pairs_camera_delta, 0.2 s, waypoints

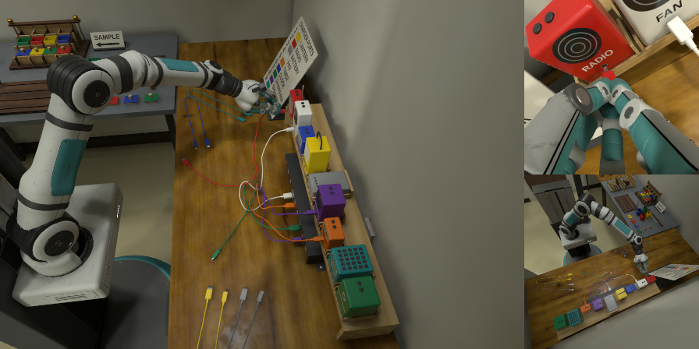R 43 -225 1173, 80 29 52, -58 56 58, 5, tips 0 -9 149, 8 -2 151, 7 9 152, -6 10 152, -8 -2 151. Base. Camera 906, 1 -63 -78

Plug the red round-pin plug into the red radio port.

position x=+4 y=+1 z=+4 grip=-5 thumb thumb_x=+0 thumb_y=+10 thumb_z=-4 index index_x=-11 index_y=+3 index_z=-6 middle middle_x=-10 middle_y=-12 middle_z=-7 ring ring_x=+8 ring_y=-13 ring_z=-7 little little_x=+11 little_y=+3 little_z=-6 | base forward=+0 left=-1 turn_left=+0.0
